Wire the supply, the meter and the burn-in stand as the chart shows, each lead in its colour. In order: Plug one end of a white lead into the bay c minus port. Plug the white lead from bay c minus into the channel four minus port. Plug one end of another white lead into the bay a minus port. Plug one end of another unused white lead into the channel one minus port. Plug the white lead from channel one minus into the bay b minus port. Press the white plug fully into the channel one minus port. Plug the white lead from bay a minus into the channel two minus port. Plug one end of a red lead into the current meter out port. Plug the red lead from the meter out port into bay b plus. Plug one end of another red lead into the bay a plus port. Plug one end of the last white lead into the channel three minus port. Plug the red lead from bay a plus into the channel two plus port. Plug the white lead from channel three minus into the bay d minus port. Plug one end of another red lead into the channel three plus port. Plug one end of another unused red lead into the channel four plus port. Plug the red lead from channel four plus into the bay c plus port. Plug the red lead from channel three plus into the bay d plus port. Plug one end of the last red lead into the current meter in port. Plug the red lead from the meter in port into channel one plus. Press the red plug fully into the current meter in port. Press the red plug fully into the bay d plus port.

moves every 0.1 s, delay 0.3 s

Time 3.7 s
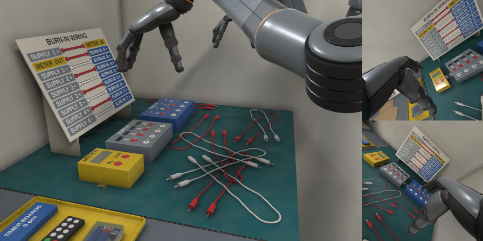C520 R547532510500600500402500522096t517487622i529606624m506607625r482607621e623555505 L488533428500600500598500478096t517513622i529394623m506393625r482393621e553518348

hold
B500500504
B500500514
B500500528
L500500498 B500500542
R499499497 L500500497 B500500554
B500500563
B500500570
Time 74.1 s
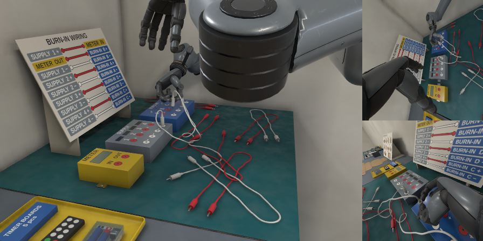C520 R498586517529570435405514473000t517533609i525555609m506545563r486543557e586516540 L495523434484598486538493408096t517513622i529394623m506393625r482393621e520511337

R500504499i499493495
R500503500
R500503501
R500503500
R500503499t502508497
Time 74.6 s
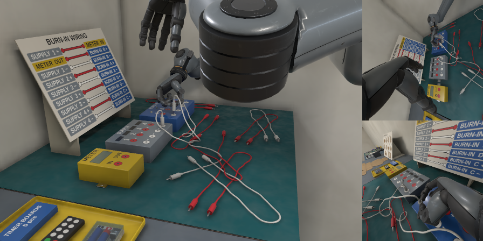C520 R498589517529569434405514472000t517533608i525555609m506545563r486543557e585518539 L495523434484598486538493408096t517513622i529394623m506393625r482393621e520511337

R500504500
hold
Rt502509496
R501502500t502510495i499491495
Rt502511495
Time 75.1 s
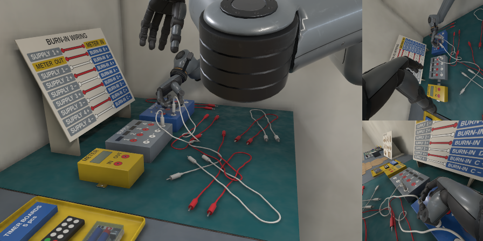C520 R498590517529569434405514473001t518533609i525555609m506545563r486543557e585519538 L495523434484598486538493408096t517513622i529394623m506393625r482393621e520511337

Rt502513494i499489494
Rt502514493i499488493
Rt503515493i499487492
Rt503518491i499485490
R500502500500500499500t504521488i499482487
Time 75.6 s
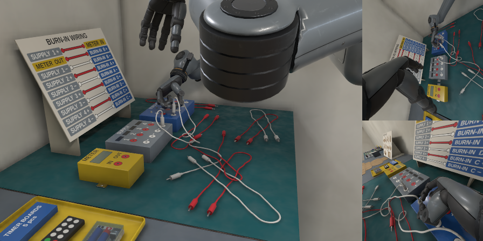C520 R498590517529569434405514473000t518533609i525554609m506545563r486543557e585519538 L495523434484598486538493408096t517513622i529394623m506393625r482393621e520511337

R499503500500500498500t504522488
R499504500500500498500
R500506500
R501508500
R501510500
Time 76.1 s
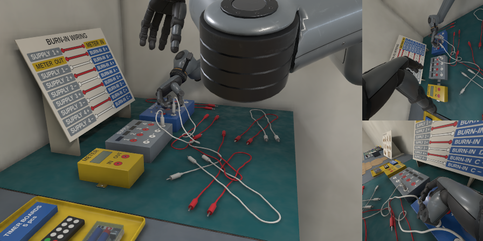C520 R498590517530569434405515473000t518533609i525554609m506545563r486543557e583519538 L495523434484598486538493408096t517513622i529394623m506393625r482393621e520511337

R500509500
R501510500
hold
Rt505523486
hold
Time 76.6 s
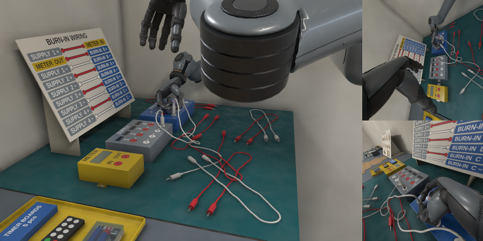C520 R498593517531568434405516472000t517533609i525553608m506545563r486543557e583521537 L495523434484598486538493408096t517513622i529394623m506393625r482393621e520511337

hold
R500501500502500501500t502513494i499491495
R501497500505500503500t499500500i500499500
R501493500509500505500t500499500i500501500
R500489500512500507500t500498500i500502500
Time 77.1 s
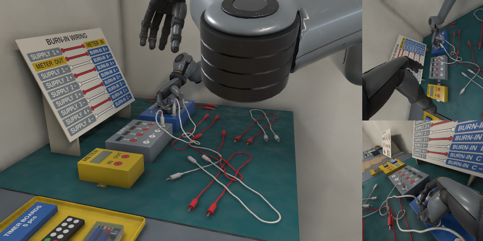C520 R498593517530569435405515472000t516532610i524553608m506545563r486543557e583520537 L495523434484598486538493408096t517513622i529394623m506393625r482393621e520511337

R500487499514500508500t501497500i500503500
R501488498515501508500t500496500i500504500m500500501
R501489498515501507500t501499499i501505500m500499505r500498504
R501490499515500507500t501502498m500500506r500497506
R502490498514500507500m500500506r500498507
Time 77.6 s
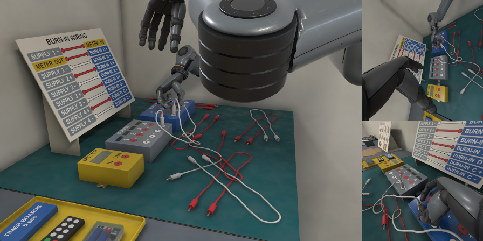C520 R498589517521584450404509475004t516530610i525555609m506545563r486543557e592511544 L495523434484598486538493408096t517513622i529394623m506393625r482393621e520511337

R503491497514500507500m500500506r500499506
R503493497515500508500t500501500m500499505
R503497497515500508500t500501500
R502499497514500507500
R502500497513500506500m500500501
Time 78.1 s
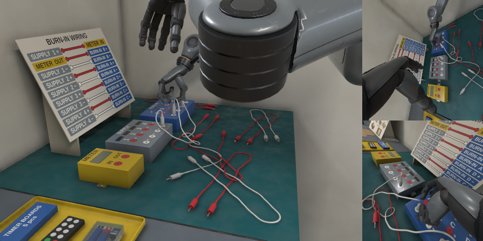C520 R498585517508597476403502477004t517531608i525560609m506544572r487540565e597500548 L495523434484598486538493408096t517513622i529394623m506393625r482393621e520511337

R501500498508500504500
R501499498
R501500500501500500500
hold
hold
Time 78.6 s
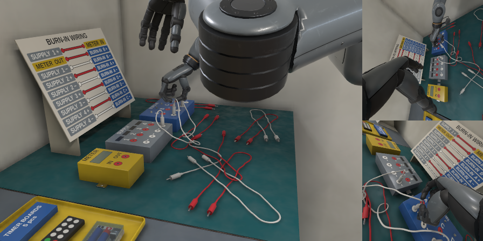C520 R499584517496600496403496477003t517532608i525560609m506544575r487540566e597492548 L495523434484598486538493408096t517513622i529394623m506393625r482393621e520511337

hold
Rt500503500i500498500
Rt500502499i500498499
R500500501t501510496i499491496m500500498r500501498
Rt500501500i500499500m500500501r500500501
Rt501507497i499494497m500500499r500500499
